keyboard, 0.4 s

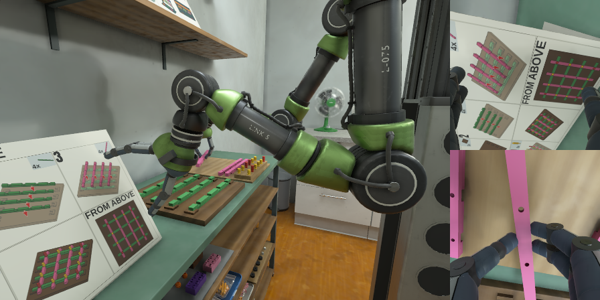R -104 264 1127, 1 100 1, 100 -1 -9, 12, tips 0 -16 145, 12 13 147, -12 13 147. L -193 170 477, -81 56 17, 55 83 -12, 126, tips 0 75 145, 12 -74 147, -12 -74 147. Base. Camera 336, 0 21 98, 100 0 0

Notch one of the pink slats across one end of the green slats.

R> d2 s52 q16 x12
